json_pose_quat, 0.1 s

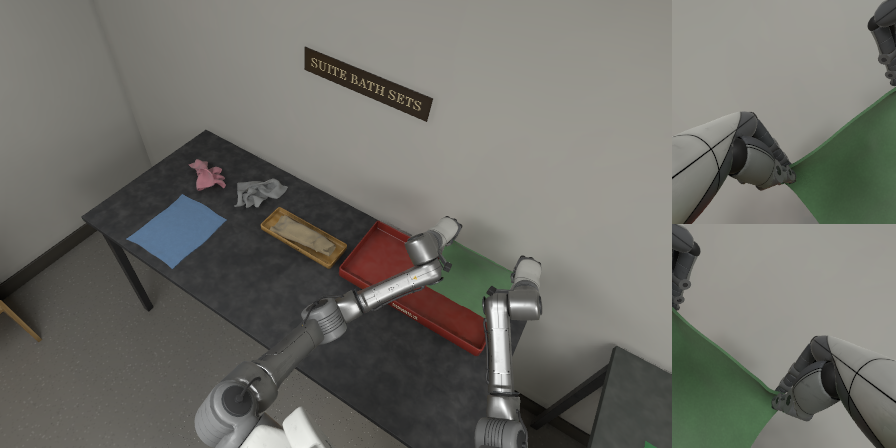R 935 -158 323, 50 7 -86, 85 11 51, 0, tips 17 40 135, 19 55 136, 7 49 68, -11 46 60. L 936 63 323, 50 -7 -86, -85 13 -50, 0, tips 17 -43 136, 18 -58 136, 7 -49 68, -11 -47 60. Base. Camera -39 -60 1433, 56 32 -77, 56 -83 6
{"right": {"position": [0.935, -0.158, 0.323], "rotation": [0.172, 0.635, 0.727, 0.199], "gripper": 0.000, "thumb": [0.017, 0.040, 0.135], "index": [0.019, 0.055, 0.136], "middle": [0.007, 0.049, 0.068], "ring": [-0.011, 0.046, 0.060]}, "left": {"position": [0.936, 0.063, 0.323], "rotation": [0.172, -0.631, 0.730, -0.196], "gripper": 0.000, "thumb": [0.017, -0.043, 0.136], "index": [0.018, -0.058, 0.136], "middle": [0.007, -0.049, 0.068], "ring": [-0.011, -0.047, 0.060]}, "base": [0.000, 0.000, 0.000]}

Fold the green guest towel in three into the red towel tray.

{"right": {"position": [0.933, -0.158, 0.313], "rotation": [0.173, 0.635, 0.726, 0.199], "thumb": [0.020, 0.065, 0.125], "index": [0.022, 0.031, 0.124], "middle": [0.007, 0.048, 0.068]}, "left": {"position": [0.934, 0.063, 0.314], "thumb": [0.020, -0.070, 0.125], "index": [0.022, -0.032, 0.125], "middle": [0.007, -0.048, 0.068], "ring": [-0.011, -0.046, 0.060]}}
